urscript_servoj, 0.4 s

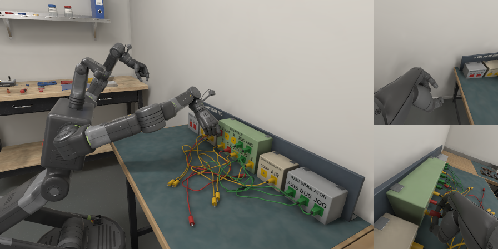R joints 126 17 -102 64 69 -101 129, 711 -192 83, 35 5 -94, 14 -99 0, 1, tips 18 36 105, 18 59 107, 7 45 63, -10 43 56, -22 42 51. L joints 150 70 -77 108 97 -99 77, 448 310 272, 21 -43 -88, -89 -45 1, 14, tips 15 -26 125, 15 -67 125, 6 -43 74, -10 -40 66, -21 -39 60. Torso joints 118. Base. Camera 262 -1150 531, 28 89 -35, 96 -30 2
servoj([2.2078, 0.3014, -1.7801, 1.1161, 1.1987, -1.7620, 2.2442]) # right
rq_move(252) # right
set_thumb([0.018, 0.036, 0.105]) # right
set_index([0.018, 0.059, 0.107]) # right
set_middle([0.007, 0.045, 0.063]) # right
set_ring([-0.010, 0.043, 0.056]) # right
set_little([-0.022, 0.042, 0.051]) # right
servoj([2.6168, 1.2222, -1.3361, 1.8838, 1.6910, -1.7355, 1.3439]) # left
rq_move(218) # left
set_thumb([0.015, -0.026, 0.125]) # left
set_index([0.015, -0.067, 0.125]) # left
set_middle([0.006, -0.043, 0.074]) # left
set_ring([-0.010, -0.040, 0.066]) # left
set_little([-0.021, -0.039, 0.060]) # left
set_torso([0.118])
set_base([0.000, 0.000, 0.0000])

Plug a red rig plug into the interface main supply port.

servoj([2.1960, 0.2717, -1.7795, 1.0508, 1.1897, -1.7440, 2.2144]) # right
rq_move(255) # right
set_thumb([0.019, 0.048, 0.098]) # right
set_index([0.021, 0.045, 0.099]) # right
set_middle([0.007, 0.045, 0.062]) # right
set_ring([-0.011, 0.043, 0.056]) # right
set_little([-0.021, 0.041, 0.051]) # right
servoj([2.6154, 1.2211, -1.3370, 1.8824, 1.6903, -1.7339, 1.3432]) # left
set_thumb([0.015, -0.026, 0.124]) # left
set_little([-0.021, -0.040, 0.059]) # left
